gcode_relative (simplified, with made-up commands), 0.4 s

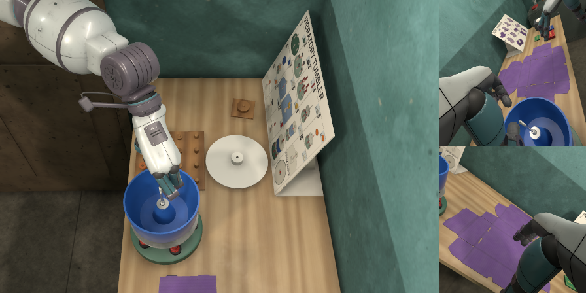R 563 -149 207, 0 -1 -100, 100 0 0, 119, tips 21 -14 152, 30 130 154, 6 130 154. L 702 212 263, 3 -4 -100, -46 89 -5, 19, tips 24 -31 133, 26 -86 136, 9 -54 93. Base. Camera 756 -258 1098, 7 55 -83, 100 -8 3

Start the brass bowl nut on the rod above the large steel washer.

T2 G91 G1 X0.0 Y0.0 Z0.0 A0.0 B0.0 C0.0 S34.3
T2 M100 (thumb) -0.1 13.5 14.7
T2 M100 (index) 1.0 -17.9 16.1
T2 M100 (middle) -1.0 -2.1 25.7
